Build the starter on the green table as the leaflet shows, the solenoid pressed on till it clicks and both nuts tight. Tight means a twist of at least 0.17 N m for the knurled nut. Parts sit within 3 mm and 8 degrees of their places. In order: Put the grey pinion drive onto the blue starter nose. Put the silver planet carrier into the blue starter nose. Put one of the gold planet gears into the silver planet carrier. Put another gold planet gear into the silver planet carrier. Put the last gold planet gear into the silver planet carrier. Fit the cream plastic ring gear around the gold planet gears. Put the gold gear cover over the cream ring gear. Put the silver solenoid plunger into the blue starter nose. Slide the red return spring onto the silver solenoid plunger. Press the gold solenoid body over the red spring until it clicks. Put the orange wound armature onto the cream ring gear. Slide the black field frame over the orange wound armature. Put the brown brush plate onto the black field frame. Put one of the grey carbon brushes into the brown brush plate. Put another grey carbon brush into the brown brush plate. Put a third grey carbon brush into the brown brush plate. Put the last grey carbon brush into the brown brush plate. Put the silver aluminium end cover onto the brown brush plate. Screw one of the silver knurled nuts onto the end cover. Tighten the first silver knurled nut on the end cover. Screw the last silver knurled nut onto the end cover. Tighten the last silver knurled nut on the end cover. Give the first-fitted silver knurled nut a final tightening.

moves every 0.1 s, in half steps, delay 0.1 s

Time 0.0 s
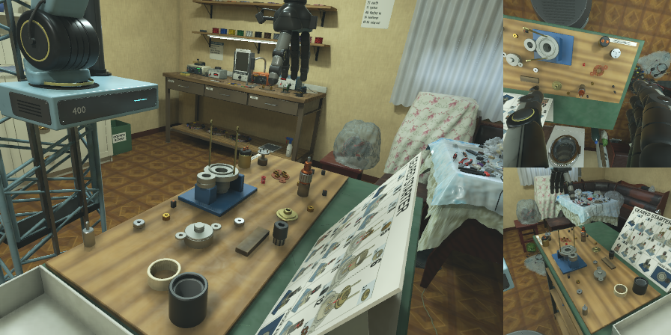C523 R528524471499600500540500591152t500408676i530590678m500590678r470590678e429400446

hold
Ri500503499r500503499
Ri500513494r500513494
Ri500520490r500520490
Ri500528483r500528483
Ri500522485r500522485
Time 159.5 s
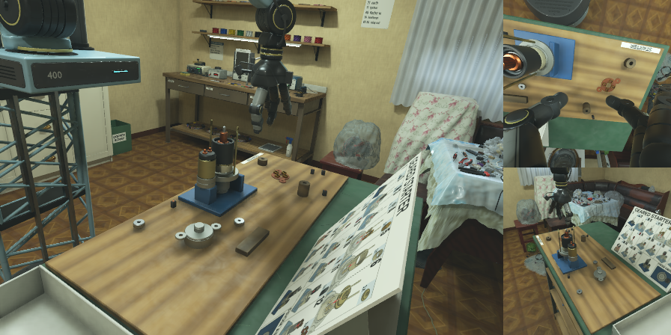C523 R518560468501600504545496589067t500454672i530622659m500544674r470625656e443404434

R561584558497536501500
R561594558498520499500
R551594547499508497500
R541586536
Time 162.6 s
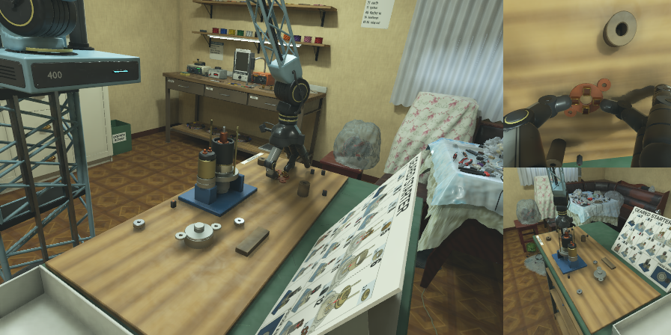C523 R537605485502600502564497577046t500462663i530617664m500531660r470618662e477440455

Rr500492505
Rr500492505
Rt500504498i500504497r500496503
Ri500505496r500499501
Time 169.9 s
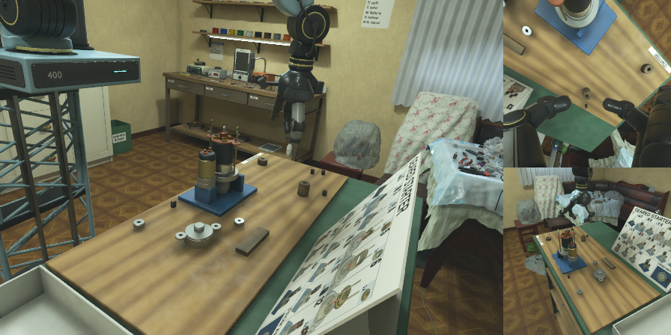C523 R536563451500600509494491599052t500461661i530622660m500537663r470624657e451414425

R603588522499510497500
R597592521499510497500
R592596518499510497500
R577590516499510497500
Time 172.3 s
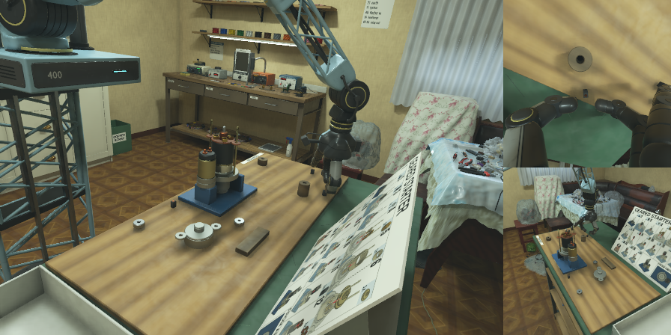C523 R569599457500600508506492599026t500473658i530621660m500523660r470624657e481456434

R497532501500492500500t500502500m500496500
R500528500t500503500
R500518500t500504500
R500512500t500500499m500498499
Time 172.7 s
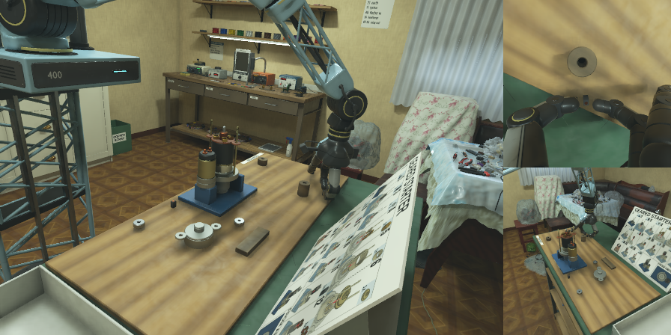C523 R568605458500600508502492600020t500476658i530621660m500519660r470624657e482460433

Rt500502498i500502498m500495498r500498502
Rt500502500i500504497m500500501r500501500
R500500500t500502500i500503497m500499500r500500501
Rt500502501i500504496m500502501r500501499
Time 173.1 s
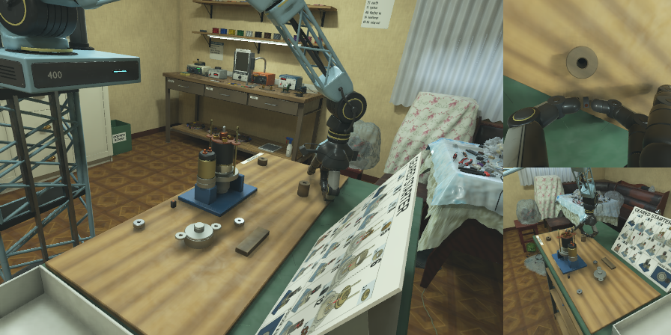C523 R568606457500600508502492600016t500478657i530622660m500517660r470625657e482461433

Rm500498500
Rt500504500m500495500
Rt500505500
Rt500505500m500495500
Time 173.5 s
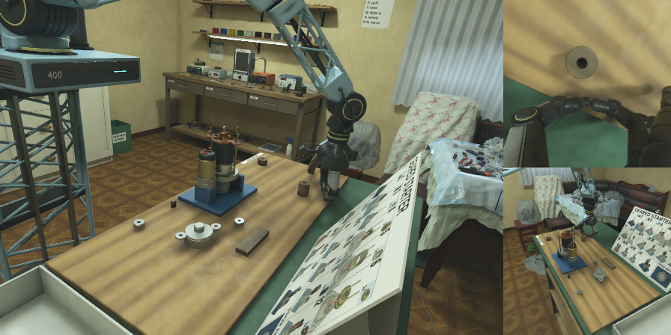C523 R568606458500600508502492600011t500480658i530625657m500514660r470621660e483461433

Rt500504500m500495500r500504496
Rt500500499m500498499
Rt500502498i500495504m500494496r500502499
Rt500505496i500493506m500490493r500498502
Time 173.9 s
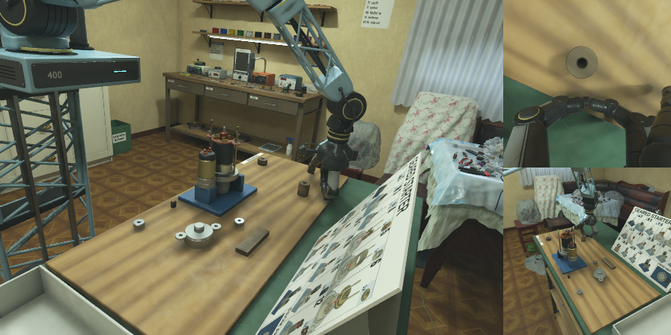C523 R568606458500600508502492600006t500483658i530625657m500512660r470620661e482461433

Rt500506496i500493506m500490494r500494505
Rt500507497i500492506m500490495r500492506
Ri500492506r500491506
Ri500492506r500493505
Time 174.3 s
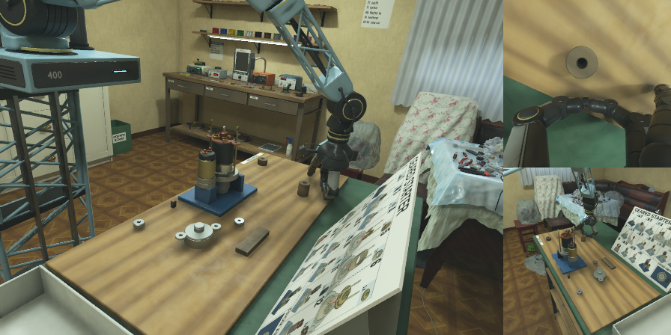C523 R568606458500600508502492600004t500484657i530616664m500511659r470614666e483461433

Ri500492505r500492505
R500496500i500492505r500492505
R498480499i500492505
R494460499i500492505r500495503
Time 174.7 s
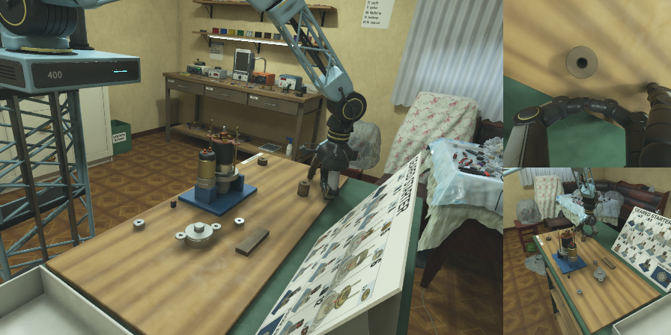C523 R568606458500600508502492600004t500484657i530606671m500511659r470605672e482461433

R475438494500496500500i500492504r500496502
R454422491500494500500
R431408487500492500500
R413404482499492502500i500497501r500498501
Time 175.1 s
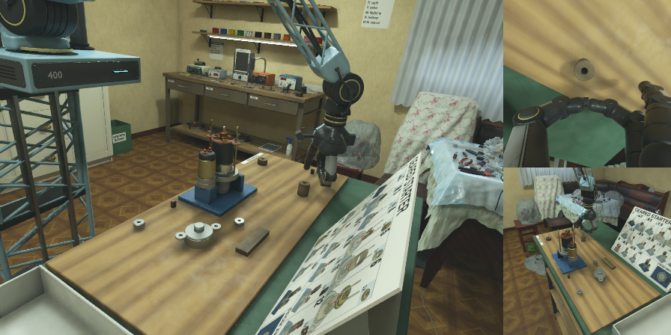C523 R562592456501600508499492600004t500484657i530597675m500511659r470600674e478450432

R400406480501492503500
R397410478501492503500
R392414477501492503500
R391416479501492503500
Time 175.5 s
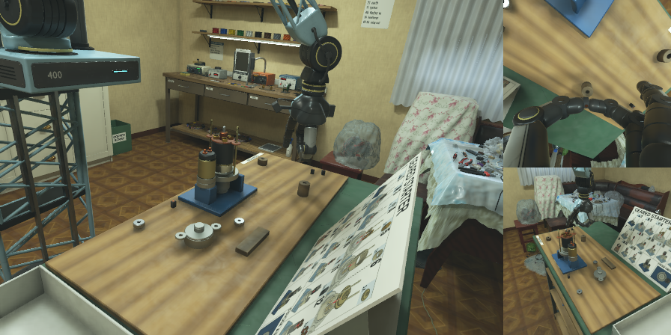C523 R542574452501600508494492600004t500484657i530595676m500511659r470599675e463427427

R388420477501492503500
R386424476501492503500
R382428475501492503500
R379434476501492503500
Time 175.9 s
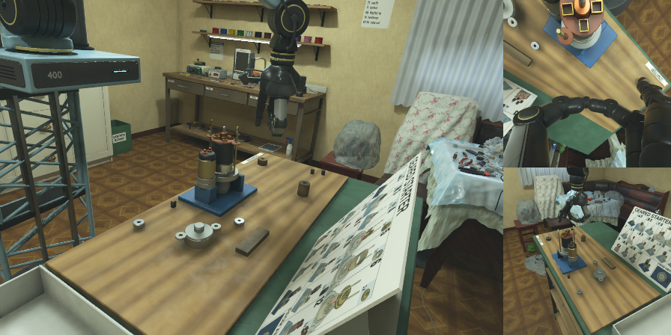C523 R519557447501600507488493599004t500484657i530595676m500511659r470598675e443407424

R376446474500492504500
R376460474500490504500
R396490479502490504500
R420516482501492503500
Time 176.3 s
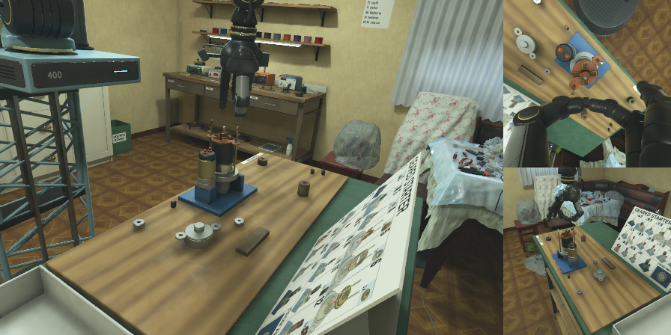C523 R494547442500600507482493598004t500484657i530595676m500511659r470598675e422392425

R455530489501496503500
R480528495501496503500
R494520499
R498512499
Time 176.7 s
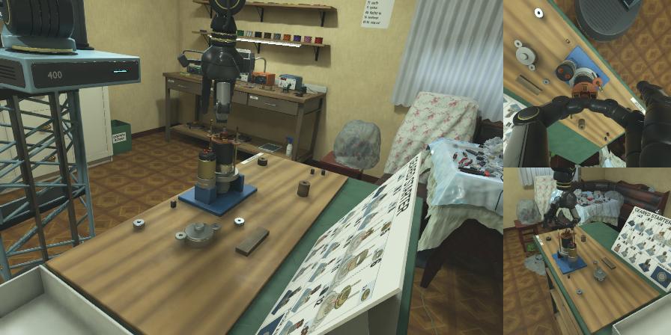C523 R486553441499600508478492597004t500484657i530595676m500511659r470598675e418391424

hold
hold
R500500500
hold
hold
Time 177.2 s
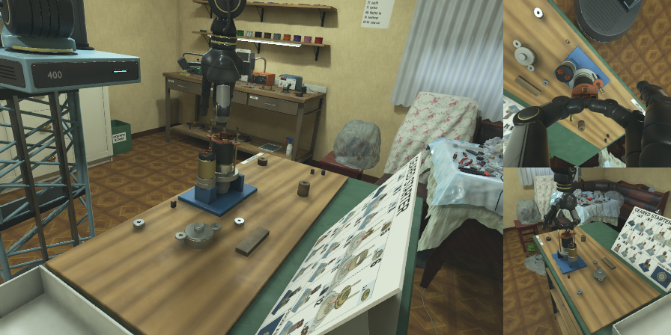C523 R486554441498600508478492597004t500484657i530595676m500511659r470598675e419392423

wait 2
R497514501
R496528500
R496534500
R498526499
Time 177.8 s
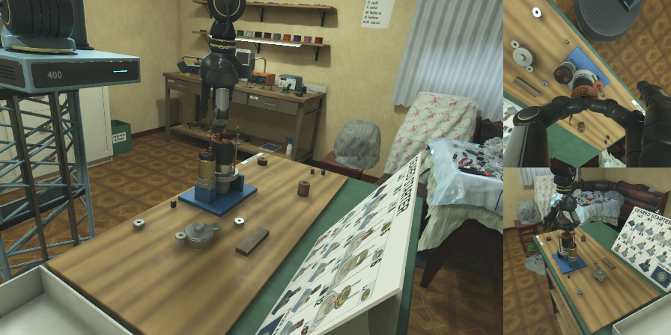C523 R485556441498600508478492597004t500484657i530595676m500511659r470598675e421393422

R497518501
R500512500
hold
hold
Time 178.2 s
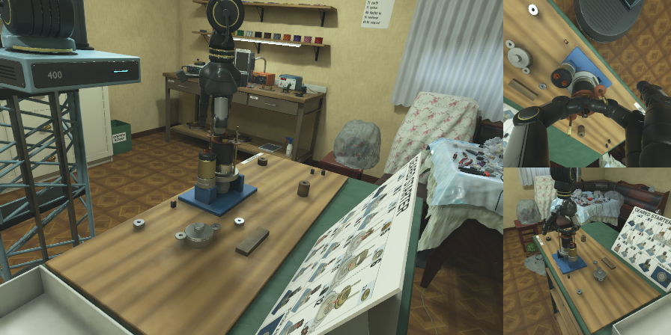C523 R485561441498600508478492597004t500484657i530595676m500511659r470598675e424395421

hold
hold
hold
R500506500
R498512499
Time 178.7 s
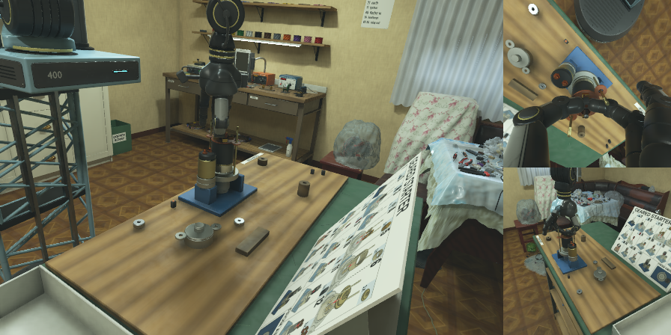C523 R485561441498600508478492597004t500484657i530595676m500511659r470598675e424395421

R500514500
R499510502
R499506502
hold
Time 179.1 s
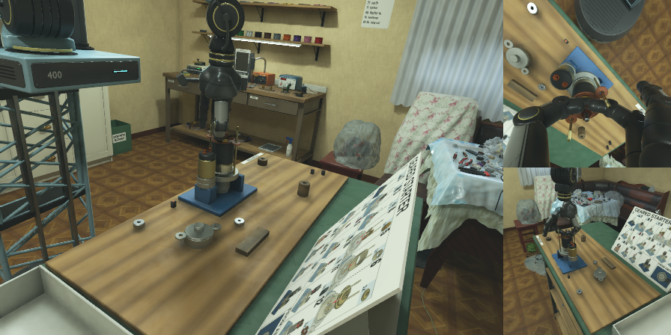C523 R485563440498600508478492597003t500484657i530595676m500511659r470598675e426396421

hold
R499500502
R499494502
R499492502
R500492500
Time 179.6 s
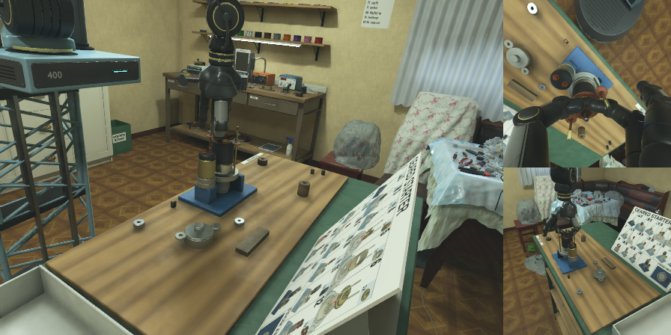C523 R485562441498600508478492597004t500484657i530595676m500511659r470598675e425396421

R500494500
hold
hold
hold
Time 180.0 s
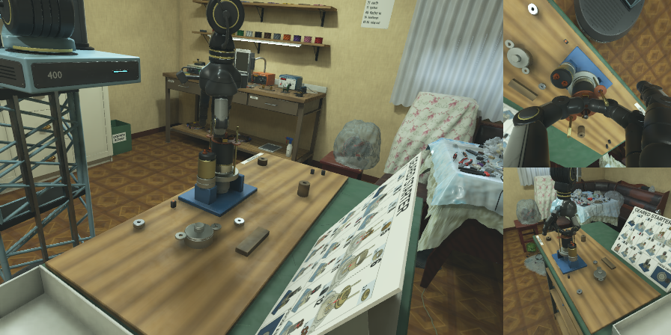C523 R485561441498600508478492597004t500484657i530595676m500511659r470598675e424395421

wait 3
R499506497
R499512497
R499512497
R500508500
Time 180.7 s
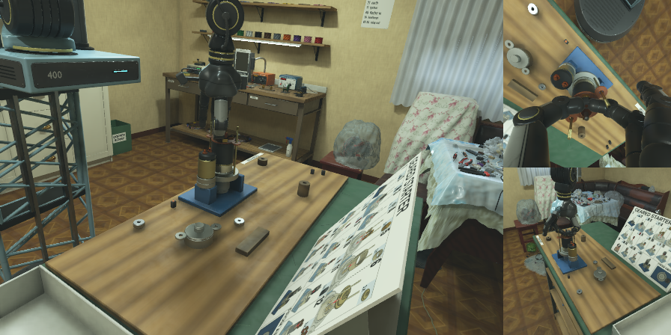C523 R485562440498600508478492597004t500484657i530595676m500511659r470598675e425396421

hold
hold
R500500500
R499494502
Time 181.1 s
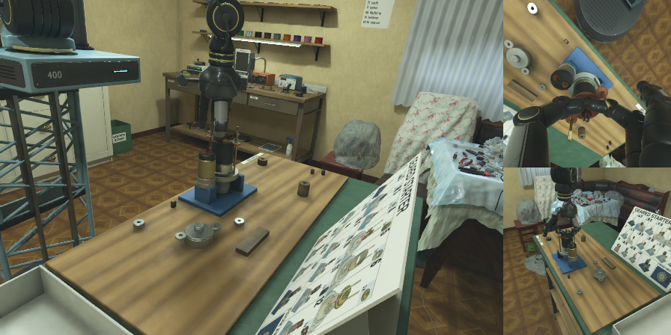C523 R485563440498600508478492597003t500484656i530595676m500511659r470598675e426396421

R500492500
R500490500
hold
hold
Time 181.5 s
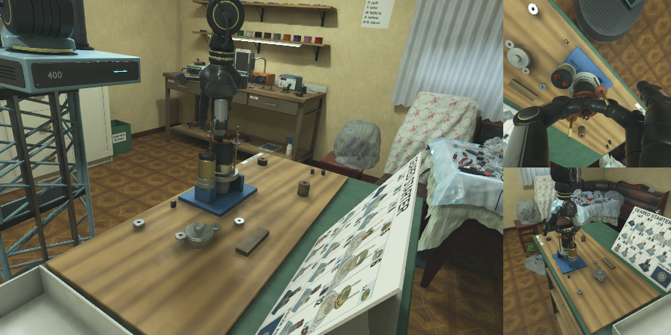C523 R485561440498600508478492597004t500484657i530595676m500511659r470598675e424395421

hold
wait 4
R500506500
R500512500
R502512501
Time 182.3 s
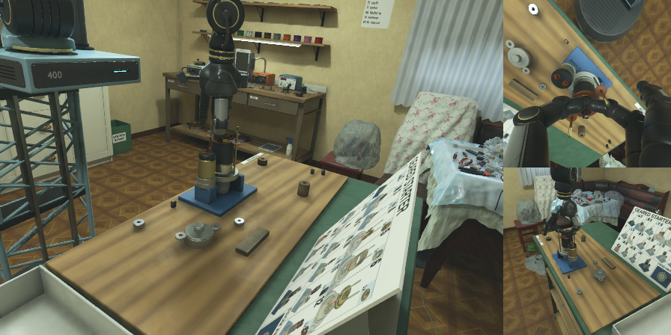C523 R485561440498600508478492597004t500484657i530595676m500511659r470598675e425395421

R502508501
hold
hold
R499498502t500505498m500489494r500499500
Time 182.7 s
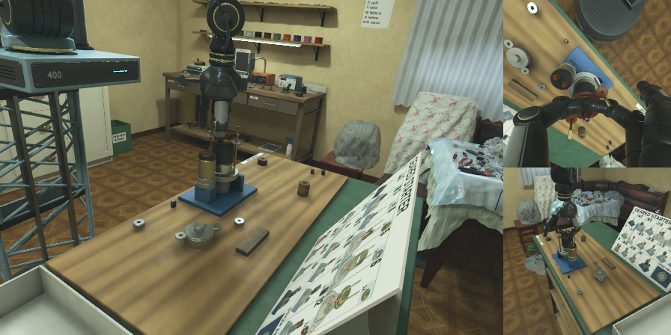C523 R485563440498600508478492597003t500484656i530595676m500511659r470598675e426396421

R499494502
R500492500
R500492500r500497501
R500494500
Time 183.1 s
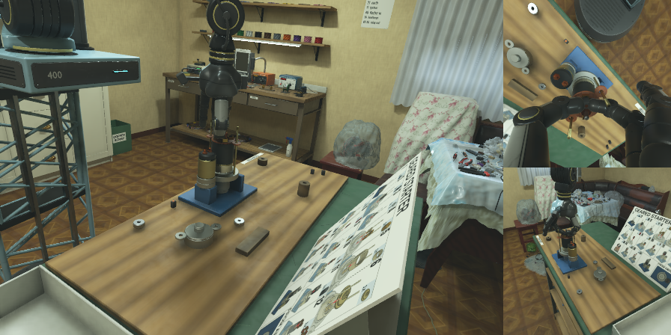C523 R485561440498600508478492597004t500484657i530595676m500511659r470597675e425396421

hold
hold
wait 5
R501506498
R501510498
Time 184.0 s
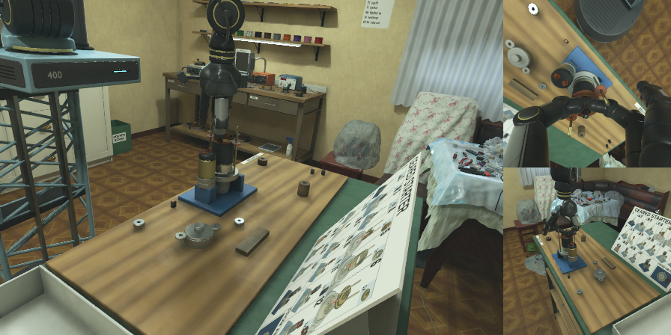C523 R485561440498600508478492597004t500484657i530595676m500511659r470595676e425395421

R501510498
R500506500
R500506500
hold
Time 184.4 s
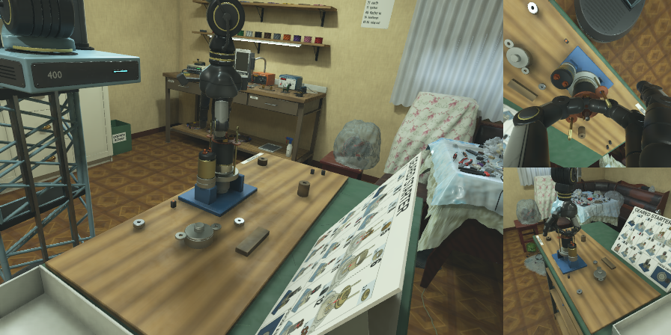C523 R486562440498600508478492597003t500484657i530595676m500511659r470595676e426396421

hold
hold
Rt500502499m500494497
Rt500500499m500499500
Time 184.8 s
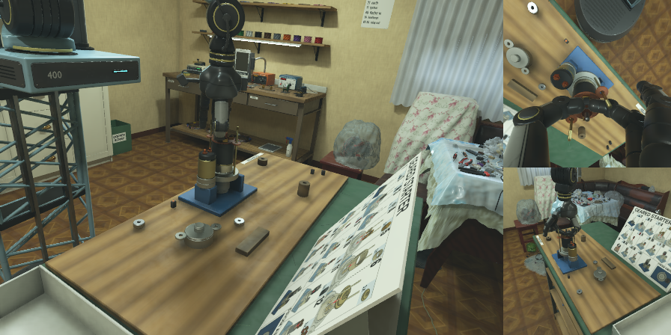C523 R486563440498600508478492597003t500484656i530595676m500511659r470595676e426396421

Rt500499500m500501500
hold
Rt500499500
Rt500498501m500501500
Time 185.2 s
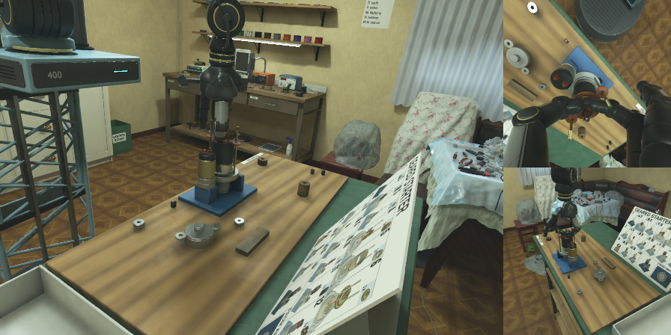C523 R486563440498600508478492597006t500484656i530595676m500513659r470595676e426396421

Rt500494501m500503500
Rt500493501m500504499
Rt500493501
Rt500498501i500513493m500503501r500514493
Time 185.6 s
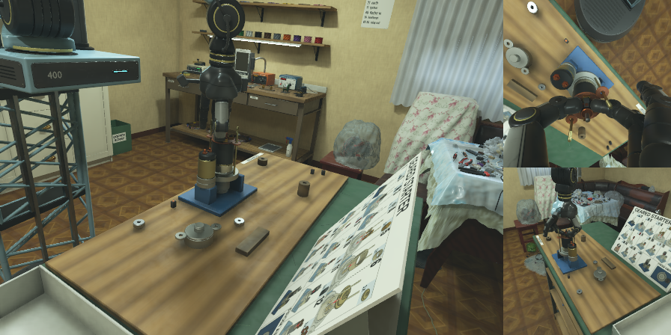C523 R486563440498600508478492597014t500479656i530595676m500516659r470595676e426396421

Rt500501501i500517491r500520489
Ri500517490r500523486
Ri500515490r500515489
Ri500513490m500501500r500510492
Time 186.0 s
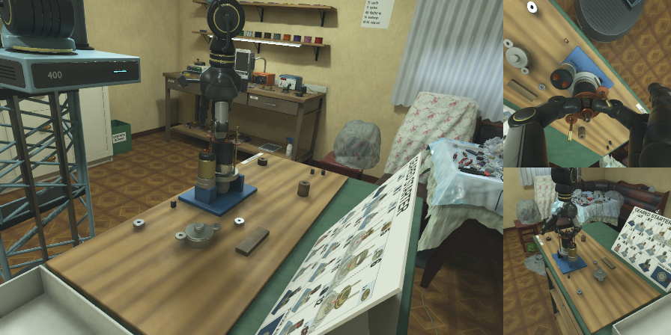C523 R486563440498600508478492597016t500478657i530611667m500518660r470616664e426396421

Ri500510492r500505496
Ri500506495r500503497
Ri500504497r500505496
hold
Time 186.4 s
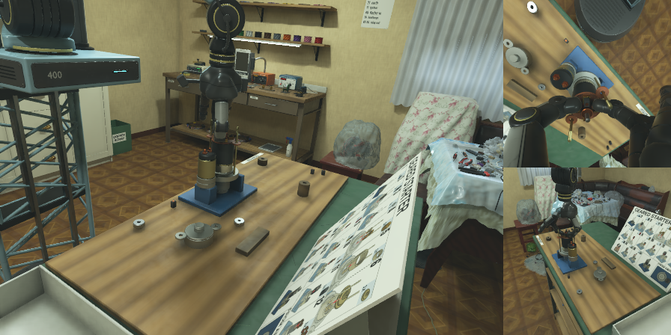C523 R486563440498600508478492597017t500479657i530623658m500519660r470621660e426396421

hold
R500478500
R505454503
R527438521
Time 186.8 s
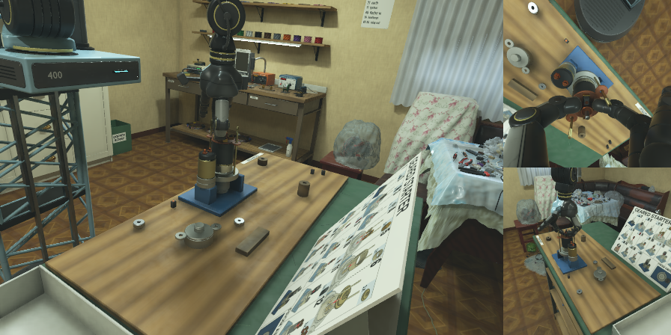C523 R486560440498600508478492597017t500479657i530625657m500519660r470624657e425396421

R557442541500502500500
R587470562500508500500
R599500571500514500500
R603524576500520500500e589542538
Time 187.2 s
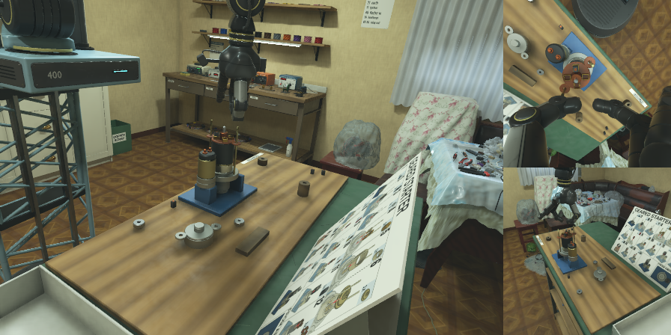C523 R498551449499600508482492598017t500479657i530625657m500519660r470624657e424393426

R602536575500522500500e594548542
R599544576501524498500e592554546
R598550573501524498500
R598554570499524497500
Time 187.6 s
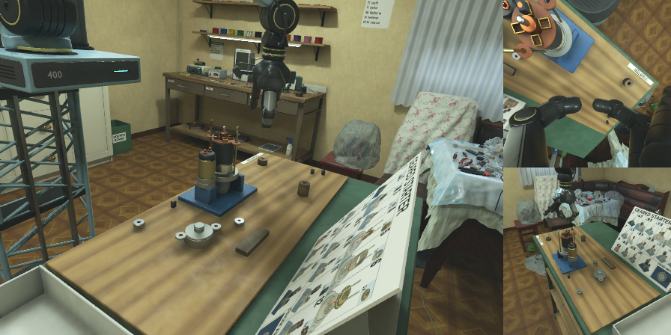C523 R519559465499600508498492600017t500479657i530625657m500519660r470624657e443403433

R596556569499524497500
R594560568499526497500
R594564566499526497500
R593568567499528497500
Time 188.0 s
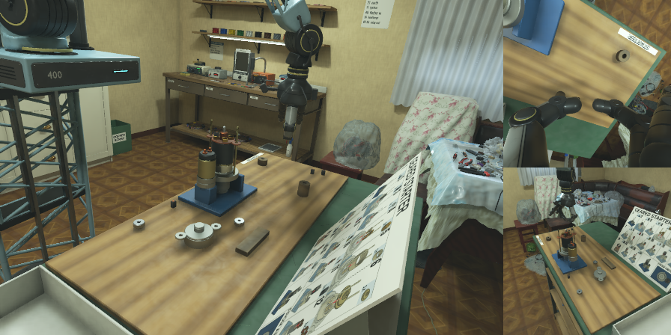C523 R539571479500600507516493598017t500479657i530625657m500519660r470624657e460417444

R589572565500528496500
R585576560500528496500
R579576555500528496500
R564570545499524497500
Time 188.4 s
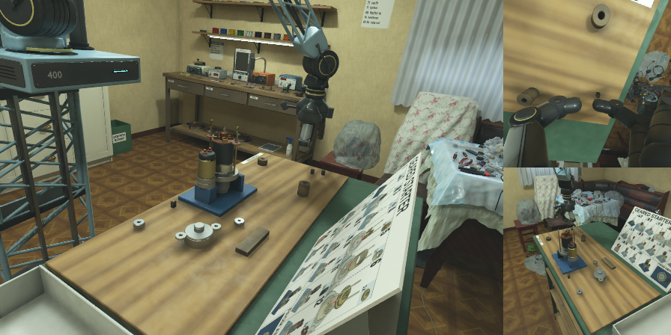C523 R557586492501600507535493593017t500479657i530625657m500519660r470624657e475435456

R544558531499520497500
R526542515500514496500
R513526506502510497500
R503516502
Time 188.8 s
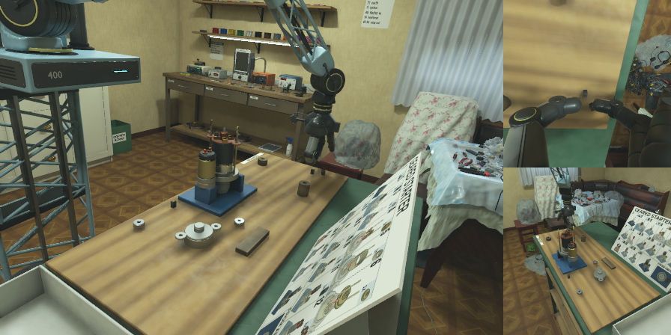C523 R565596498503600507547493588017t500479657i530625657m500519660r470624657e482449465

R503510499501502498500
hold
hold
hold
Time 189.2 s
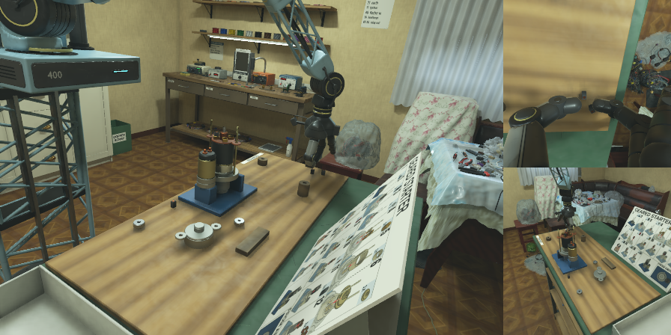C523 R566598498504600507548492587017t500479657i530625657m500519660r470624657e483451465

hold
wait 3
R498502499500488500500
R498508499500478500500
R498520499500478500500
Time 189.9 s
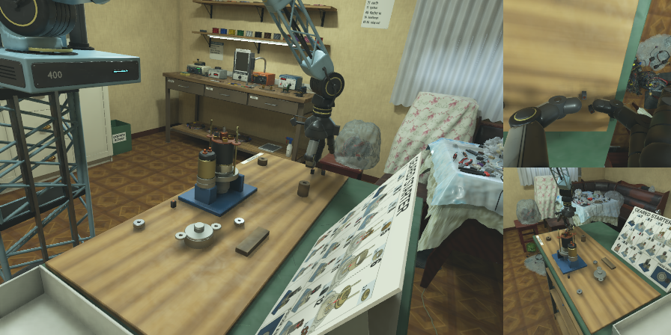C523 R566599498503600507541492591017t500479657i530625657m500519660r470624657e483452464

R498532499500486500500
R497532501
R498522499
R498512499
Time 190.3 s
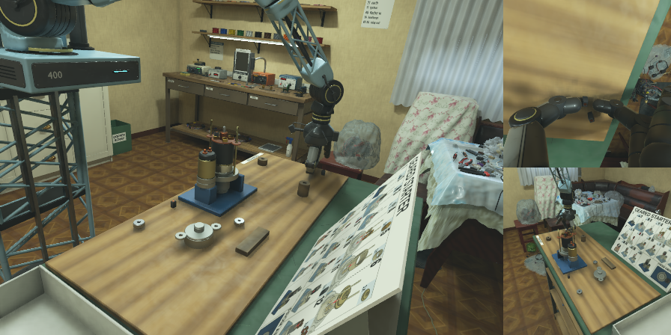C523 R565604498503600508536492593017t500479657i530625657m500519660r470624657e484455463

R498510499
R500506500
hold
hold
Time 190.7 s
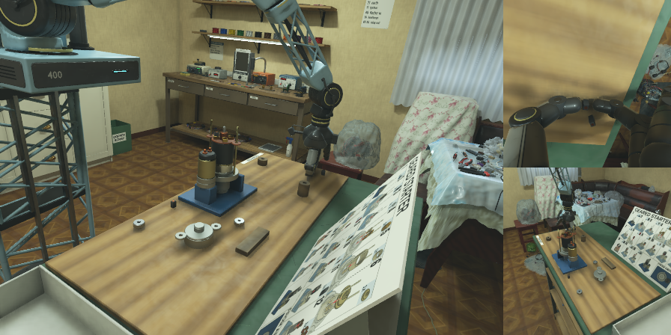C523 R565606498503600508536492593017t500479657i530625657m500519660r470624657e485457463

hold
Rt500503500m500497500
Rt500505500m500495500
hold
Rt500504500m500495500
Rt500503500m500495500
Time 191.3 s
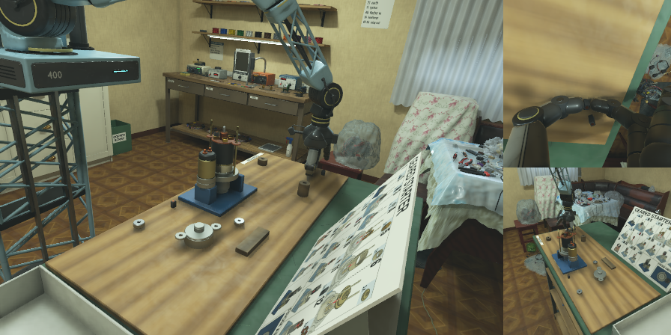C523 R565606498503600508536492593009t500483657i530625657m500515660r470624657e485457463

Rt500498500m500499500
Rt500501499i500499501m500497498r500498501
Rt500504497i500495504m500493495r500494505
Rt500507496i500491507m500490494r500493506
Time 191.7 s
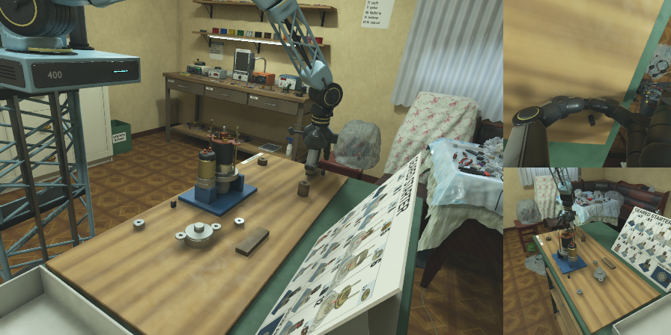C523 R565606498503600508536492593006t500483657i530624658m500512659r470622659e485457463

Rt500506497i500492506r500492506
Rt500506497i500492506m500491496r500492506
Ri500492506r500492506
Ri500492505r500492505
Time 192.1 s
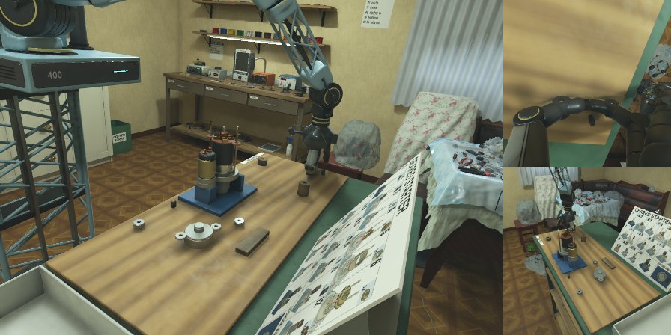C523 R565606498503600508536492593004t500484657i530614665m500512659r470614666e485457463

Rt500506497i500492505m500490495r500492505
Ri500492505r500492505
R500490500i500492505r500492505
R498474499500502500500i500492505r500492504
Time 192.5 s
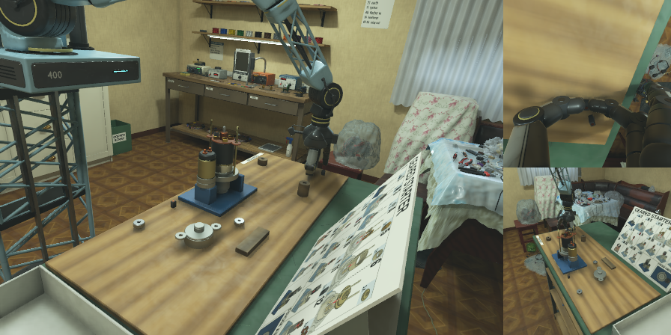C523 R565606498503600508536492593004t500484657i530605671m500511659r470604672e485457463

R489454491500508500500
R474438477500514500500
R455426462500520500500r500496501
R436422447500526500500
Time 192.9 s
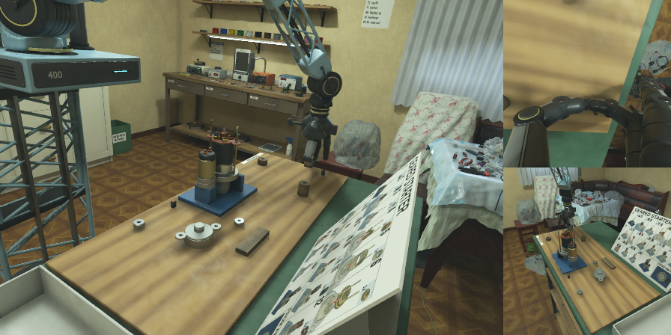C523 R562596495504600507542492590004t500484657i530598675m500511659r470597675e482449462

R423422437499528502500
R417424432499526502500
R416428431501526503500
R412432429501526503500
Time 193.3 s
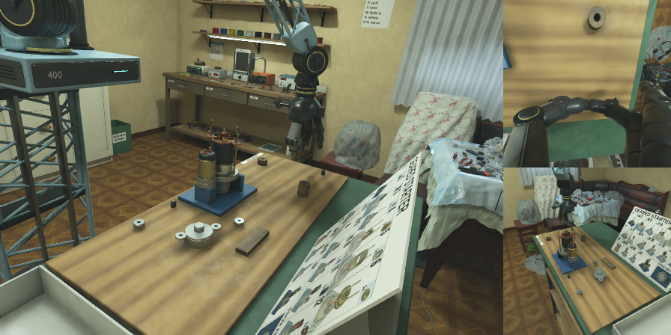C523 R544578481506600506560492579004t500484657i530598676m500511659r470594676e466423456

R412434426501526503500
R412438426501526503500
R412440426501526503500
R410442425499526502500
